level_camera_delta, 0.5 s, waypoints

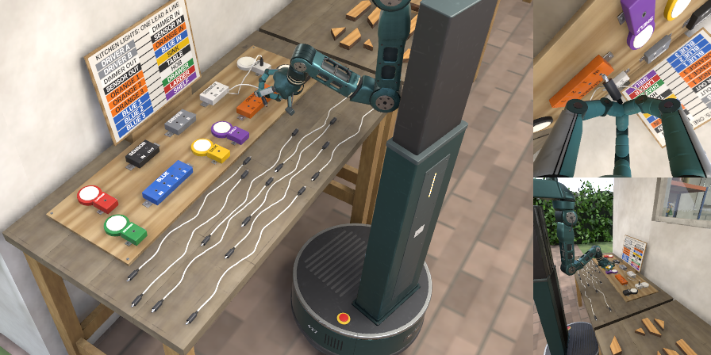R -14 1212 1583, -74 56 37, -61 -79 -2, 0, tips 0 -4 137, 8 5 138, -7 4 137. Base. Camera 1346, 1 71 70, 100 -1 0

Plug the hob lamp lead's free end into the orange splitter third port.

R474503574534449467532t500524474i468482459m531482461 B500500500
